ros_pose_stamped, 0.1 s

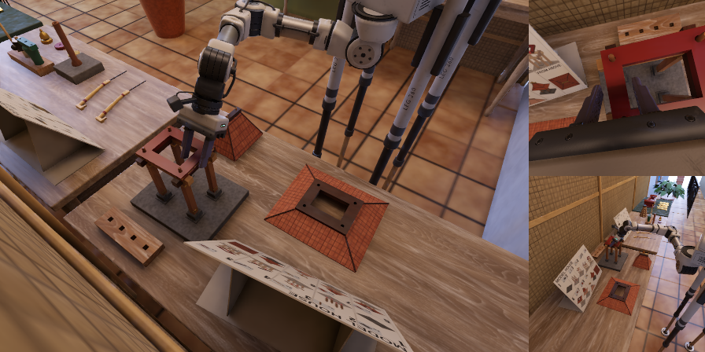R 839 -55 230, 53 13 -84, 25 -97 0, 46. Base. Camera 1051 418 776, -43 -45 -78, -73 69 0
pose: {position: {x: 0.8394, y: -0.0551, z: 0.2305}, orientation: {x: -0.952, y: -0.120, z: -0.281, w: 0.034}}
gripper: {position: 0.0461}
base: {forward: 0.0000, left: 0.0000, turn_left: 0.000}

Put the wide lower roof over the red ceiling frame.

pose: {position: {x: 0.8315, y: -0.0565, z: 0.2415}, orientation: {x: -0.951, y: -0.120, z: -0.282, w: 0.034}}
base: {forward: -0.0001, left: 0.0000, turn_left: 0.000}
